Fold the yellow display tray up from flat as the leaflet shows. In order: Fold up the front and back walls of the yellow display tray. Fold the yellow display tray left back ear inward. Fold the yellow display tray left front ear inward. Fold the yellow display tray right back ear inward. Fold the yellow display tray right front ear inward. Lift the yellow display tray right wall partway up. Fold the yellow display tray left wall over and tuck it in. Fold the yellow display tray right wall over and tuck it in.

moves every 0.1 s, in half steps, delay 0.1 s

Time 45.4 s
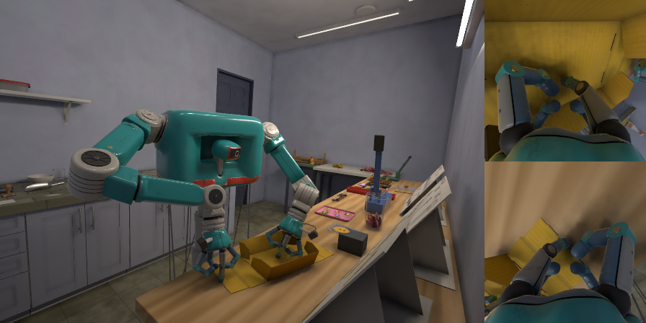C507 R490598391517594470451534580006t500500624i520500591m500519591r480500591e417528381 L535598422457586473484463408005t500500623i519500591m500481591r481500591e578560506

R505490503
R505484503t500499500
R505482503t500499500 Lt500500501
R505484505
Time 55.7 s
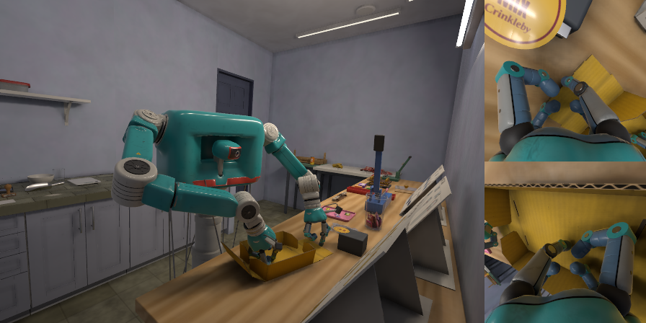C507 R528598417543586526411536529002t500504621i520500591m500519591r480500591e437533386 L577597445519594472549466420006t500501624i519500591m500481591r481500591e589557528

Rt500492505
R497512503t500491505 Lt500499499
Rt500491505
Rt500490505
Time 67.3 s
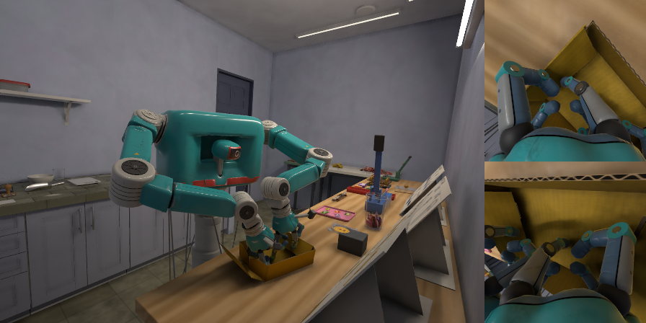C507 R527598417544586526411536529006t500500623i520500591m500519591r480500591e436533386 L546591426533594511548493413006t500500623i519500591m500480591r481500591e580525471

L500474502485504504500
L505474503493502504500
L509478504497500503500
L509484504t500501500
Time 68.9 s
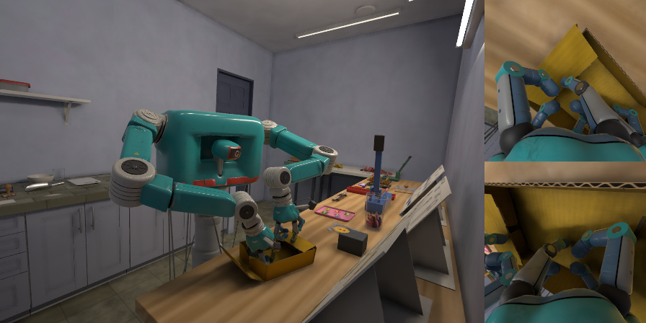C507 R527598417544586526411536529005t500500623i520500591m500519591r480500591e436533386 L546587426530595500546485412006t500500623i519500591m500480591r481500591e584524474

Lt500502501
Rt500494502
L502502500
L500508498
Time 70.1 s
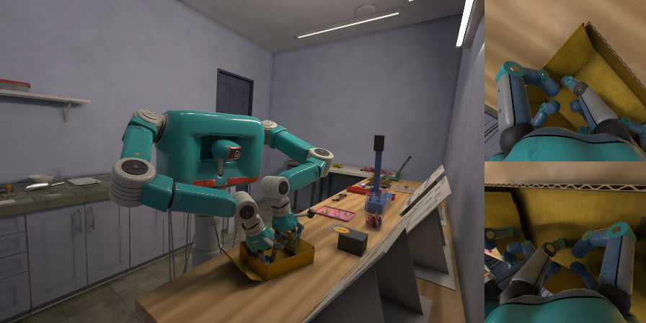C507 R527598417544586526411536529006t500500623i520500591m500519591r480500591e436533386 L547592426535593513549494413007t500501624i519500591m500480591r481500591e578526469

L504500501t500501500
hold
Lt500500499
Rt500496503 L502500500500500498500t500499499
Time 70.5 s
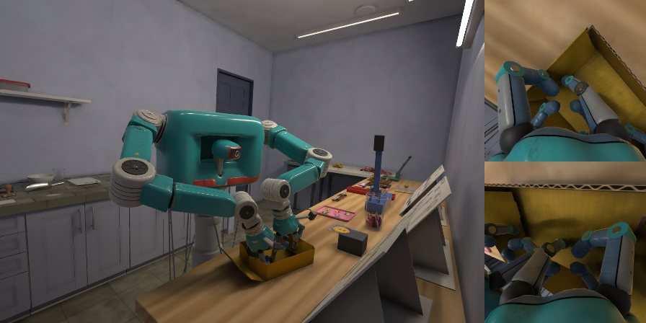C507 R527598417544586526411536529006t500500623i520500591m500519591r480500591e436533386 L548593427535592517549497413008t500502624i519500591m500480591r481500591e577526469

L505502503505498495500
L509504504512496495500e488492489
L509502504t500499499e496484491
L509500504t500499499e505484497
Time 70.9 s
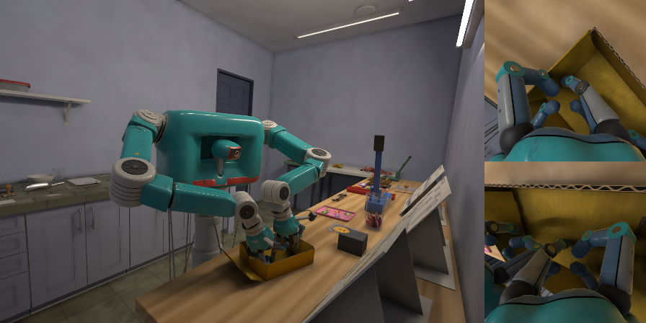C507 R527598417544586526411536529005t500501623i520500591m500519591r480500591e436533386 L549593427538590522550500413007t500501623i519500591m500480591r481500591e575524467

L509498506
Rt500495502 Lt500499500
Lt500499500
hold
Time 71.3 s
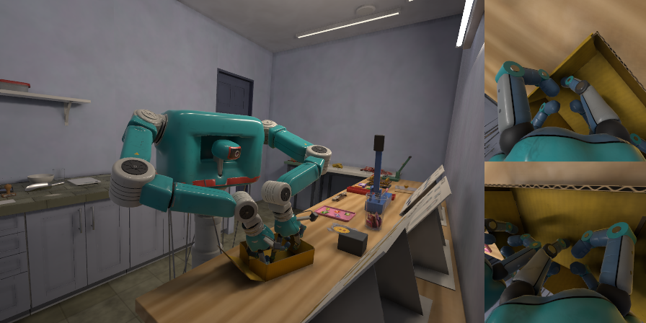C507 R527598417544586526411536529006t500500623i520500591m500519591r480500591e436533386 L549593428538590522550500413006t500500623i519500591m500480591r481500591e576523467

hold
L505506503
L505512503
L503518503t500500501
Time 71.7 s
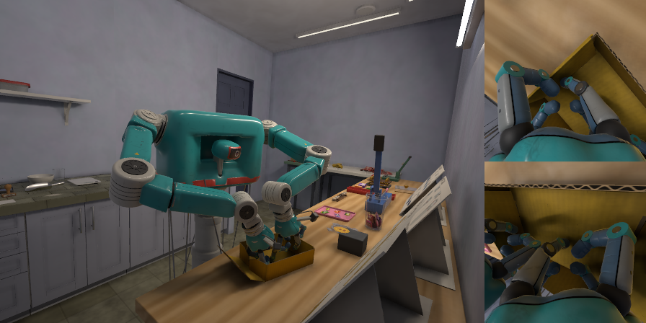C507 R527598417544586526411536529006t500500623i520500591m500519591r480500591e436533386 L550594428538590522550500413004t500498622i519500591m500480591r481500591e576523467

L503520503t500502502
L503524503
Rt500497502 L503526503i499500501
Lt500503501i499500501
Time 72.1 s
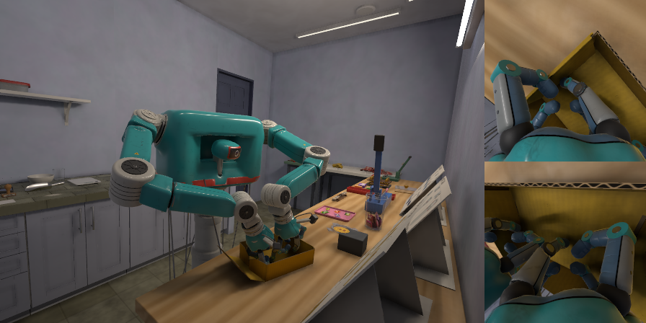C507 R527598417544586526411536529006t500499623i520500591m500519591r480500591e436533386 L550595427539589522550499414005t500499623i522500587m500480591r481500591e575524467

L503522503i498500503
Li497500504
Rt500497502 Lt500501500i497500505
L503514503t500499500
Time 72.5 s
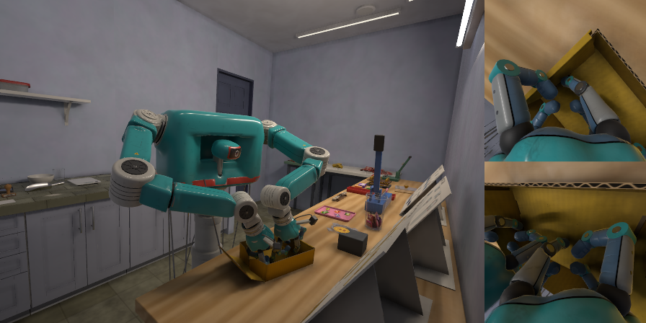C507 R527598417544586526411536529006t500499623i520500591m500519591r480500591e436533386 L550596427539589522550499414007t500501624i522500586m500480591r481500591e575524467

Rt500498502 L501502502500500502500i496500506
L501490502i496500506
L503490505i496500505
L507494506i498500505
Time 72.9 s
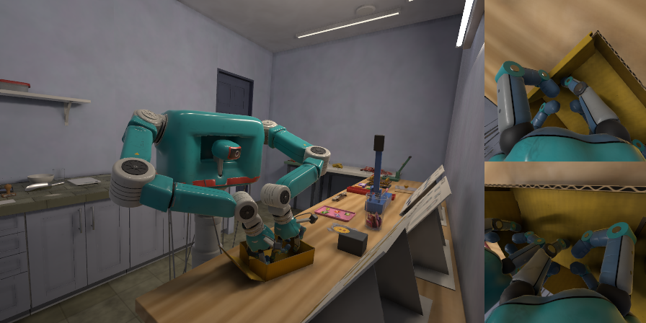C507 R527598417544586526411536529005t500501623i520500591m500519591r480500591e436533386 L550594428539589522550499414006t500500624i518500591m500480591r481500591e575523467

L507496504
L507498504t500500499i499500504
Rt500496502 Li502500504
hold
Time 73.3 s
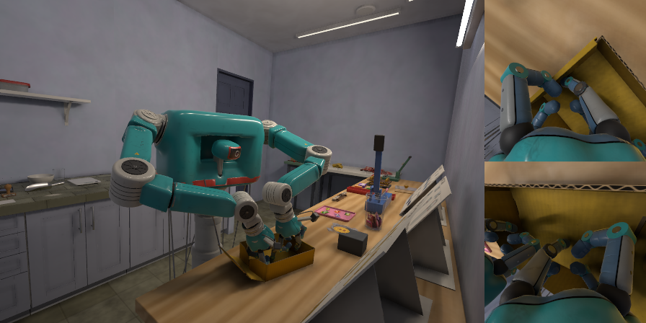C507 R527598417544586526411536529005t500501623i520500591m500519591r480500591e436533386 L551594428539590522550500414006t500500623i515500593m500480591r481500591e577523468

Li504500504
hold
Li504500503
L505502503i504500502
L507500504t500500501i502500501
Li503500501
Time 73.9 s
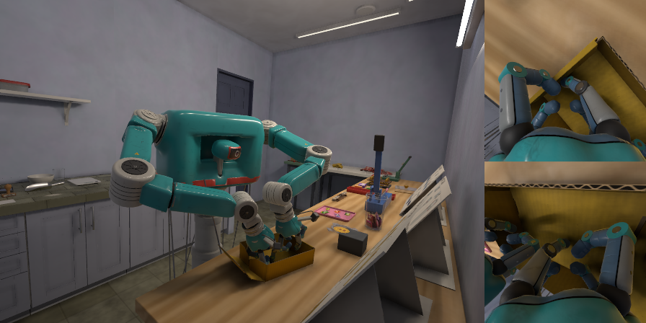C507 R527598417544586526411536529005t500500623i520500591m500519591r480500591e436533386 L551594429539590522550500414006t500500623i518500594m500480591r481500591e577523468

Li503500500
Rt500496501
Lt500501500i501500497
Lt500502501i499500497
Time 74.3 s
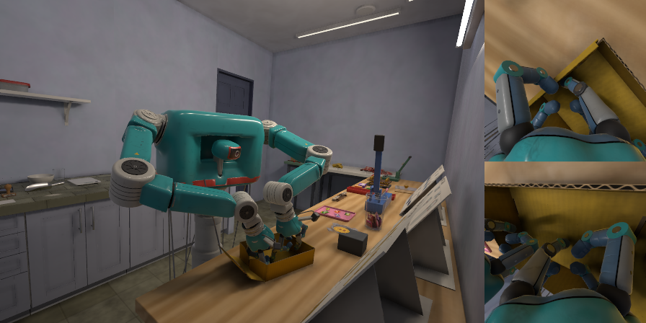C507 R527598417544586526411536529006t500500623i520500591m500519591r480500591e436533386 L551594429538590522550500414005t500499623i521500594m500480591r481500591e577523468

L505504503
L505508503t500502501
L505514503i499500499
Rt500497502 L505518503t500503501
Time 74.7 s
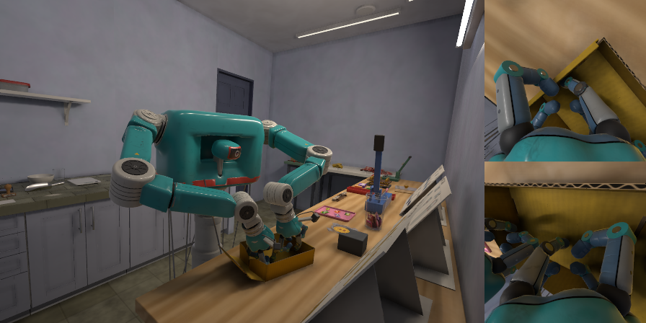C507 R527598417544586526411536529007t500499622i520500591m500519591r480500591e436533386 L551595429538590522550499414005t500498622i520500591m500480591r481500591e577523468

L505522503
Rt500498502 L505522503t500504502
L505520503i498500501
Rt500499502 Li498500503
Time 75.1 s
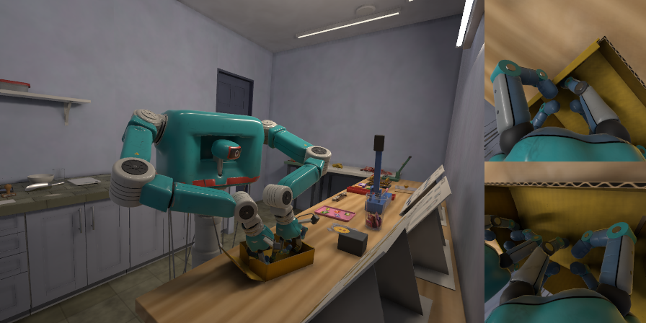C507 R527598417544586526411536529007t500499623i520500591m500519591r480500591e436533386 L551596429539590522550499414005t500498622i522500586m500480591r481500591e576524468

L505516503501500502500t500504503
Lt500505503i496500505
Rt500499501 L503514503t500505503
R498510501500502502500 L496500499499500504500i495500506
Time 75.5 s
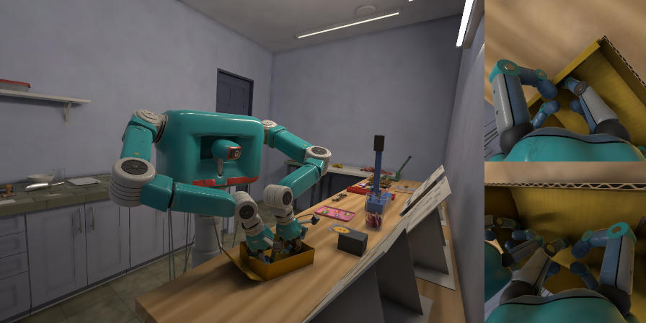C507 R527598417544586526411536529006t500500623i520500591m500519591r480500591e436533386 L551596429538590522550500414005t500499622i522500586m500480591r481500591e576524468

R500498502500504502500 L489480493496500509500t500506503
R498460501 L485456492489500518500t500502501i495500505
R496418501500502502500e499452479 L487438493484500525500t500498499i498500503
R492410500499506504500t500501500e497446477 L490442498483502529500t500497498i501500500
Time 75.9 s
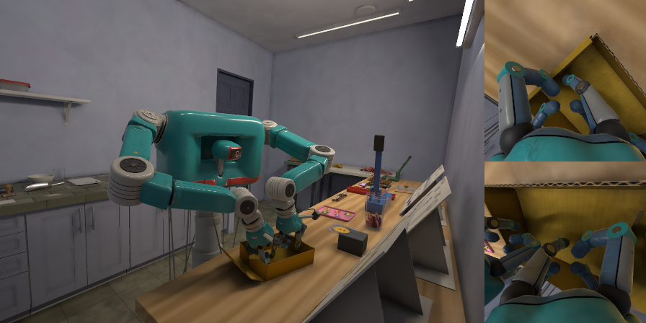C507 R527590417544587525412536531007t500499624i520500591m500519591r480500591e436529384 L548588427527595516551500414009t500503625i517500593m500480591r481500591e582520471

R488428499499512506500t500501499e496458483 L490458498483504527500t500497499i502500498
R481446493498520508500e493464486 L491476496484512523500
R474456488495528511500e489466487 L489488495485522519500t500499500
R466466486495532513500 L488494497486526517500
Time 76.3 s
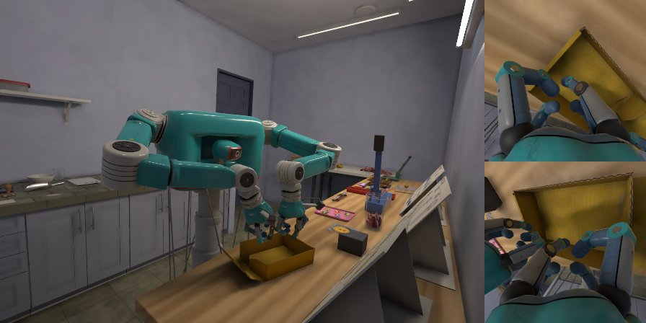C507 R522577414541590514416531545006t500500623i520500591m500519591r480500591e434520380 L546582425508600501540498408006t500500624i519500591m500480591r481500591e589519477

R463474483497534514500 L490496500486526515500
R463484481498534510500 L490498498484526515500
R463488481499534504500 L488498497484526517500
R462492478502534499500 L488496497486524517500
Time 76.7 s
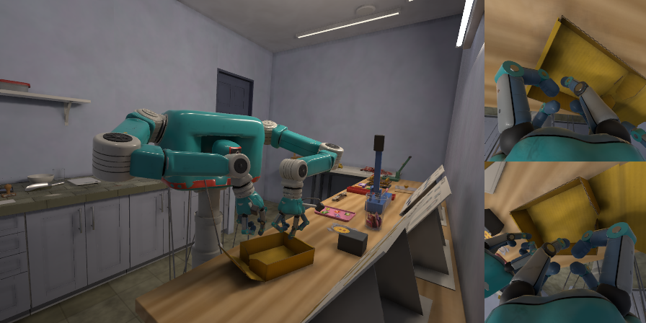C507 R515574410538592504427527563006t500500623i520500591m500519591r480500591e429517378 L543582424497599490524491403006t500500624i519500591m500480591r481500591e594520483

R461496476503534495500 L490496498486524515500
R459498474501534494500 L490498500486526517500
R458496471501534494500 L490498498486526517500
R454496470504534493500 L490498498486526517500
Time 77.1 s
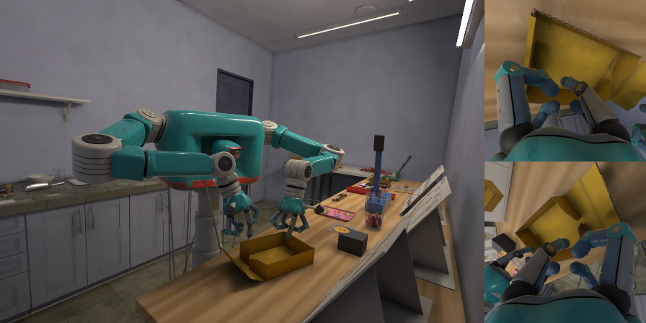C507 R505573403542590494450529582006t500500623i520500591m500519591r480500591e418519378 L541582423480596481505482402006t500500624i519500591m500480591r481500591e597522489

R448500469504532493500 L488498499484526515500
R435508464499520496500e424498506 L488498499484526515500
R429516460495508497500e416488508 L490498500486526517500
R447528471e436500511 L490500498486524517500
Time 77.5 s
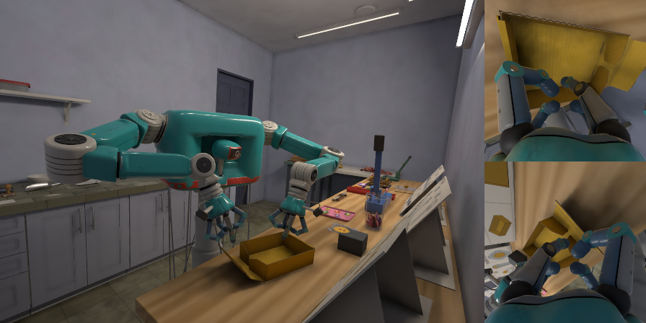C507 R493575396545589488462531587006t500500623i520500591m500519591r480500591e401518379 L538582423466591476491472405006t500500624i519500591m500480591r481500591e599525494

R471540485498502500500e469516511 L492498498486524515500
R493554496498502500500e491530510 L496498499492514508500
R501562502e503538511 L500498502497504503500
R501540502 L498498501
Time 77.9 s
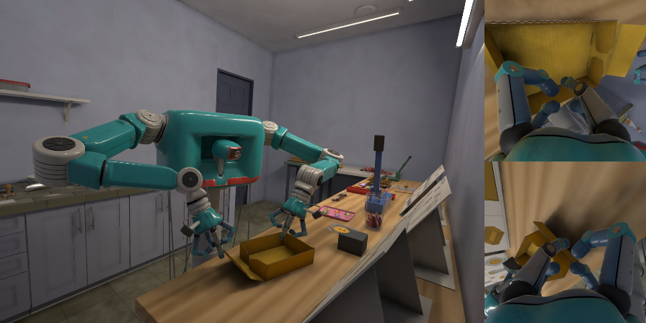C507 R490586394545588487463532587006t500500623i520500591m500519591r480500591e398524382 L537582422457587474483464408006t500500624i519500591m500480591r481500591e599527496

hold
hold
R500498502
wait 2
L497498503
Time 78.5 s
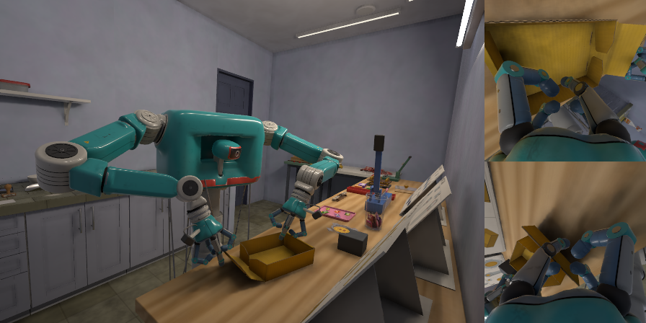C507 R490588394545588487463532587006t500500623i520500591m500519591r480500591e398525382 L537582422457587474483464408006t500500624i519500591m500480591r481500591e599527496

hold
hold
hold
L493538502
L489576503500498500500
